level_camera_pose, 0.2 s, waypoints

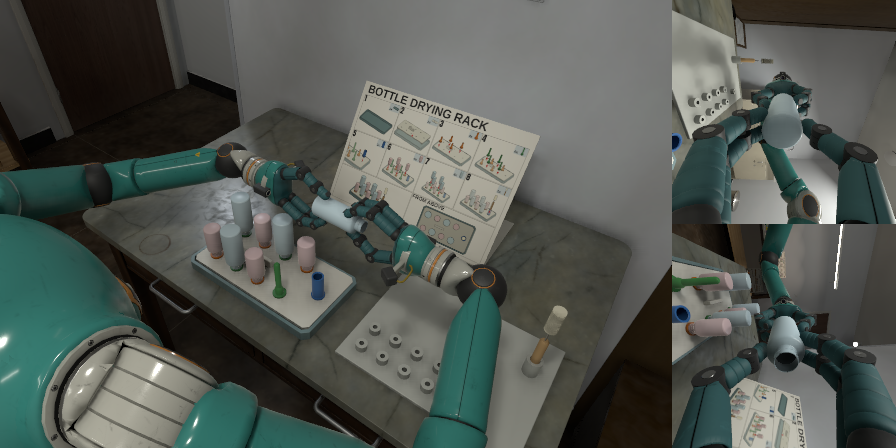R 39 530 611, -78 0 62, 1 -100 1, 32, tips 0 -25 145, 12 25 146, -12 24 146. L -17 527 655, 79 -1 -62, -1 -100 0, 35, tips 0 27 146, 12 -26 147, -12 -26 147. Base. Camera 1508, 1 66 75, 100 -1 0
R510632403422500562501400501032t500500500i500500500m500500500 L496632414579499438499400500035t500500500i500500500m500500500 B500500500

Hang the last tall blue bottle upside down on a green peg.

R510632403422500562501400501018t500513496i500490497m500489497 L496632414579499438499400500018t500486496i500512497m500510498
